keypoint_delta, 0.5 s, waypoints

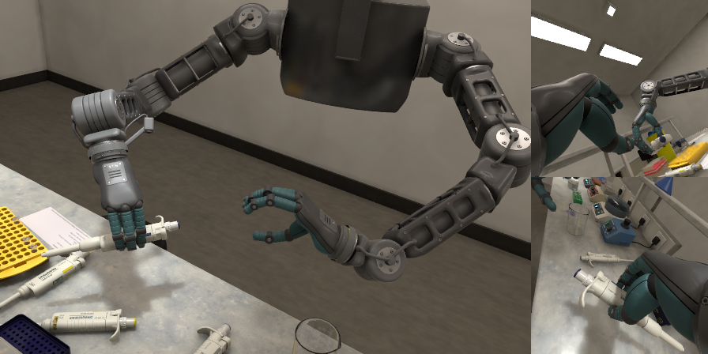R -182 518 689, 12 99 1, 38 -4 -92, 28, tips 16 27 124, 20 70 125, 4 69 125, -13 68 122. L 27 455 676, -95 29 8, 29 96 -3, 54, tips 15 -12 124, 21 -81 126, 4 -81 125, -12 -82 122. Base. Camera 650, 5 48 87, 100 -9 0

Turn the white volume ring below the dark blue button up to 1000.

R564479493544495485511497507t499531488i501481494m500490496r500495499 L501500500501504500498496500t500500500i500500500m500501500r500500500 B500500500
